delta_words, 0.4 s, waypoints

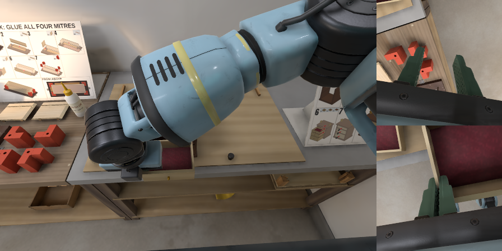R -112 400 195, -2 98 21, 100 1 6, 3. L -399 240 166, 0 100 0, -45 0 -89, 44. Base. Head -3 50. Camera 517, 0 77 64, 100 0 0

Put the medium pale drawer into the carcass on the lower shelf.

R right 4 down 1 away 9 tipright 1 close 3 L near 1 B500500500 E500500
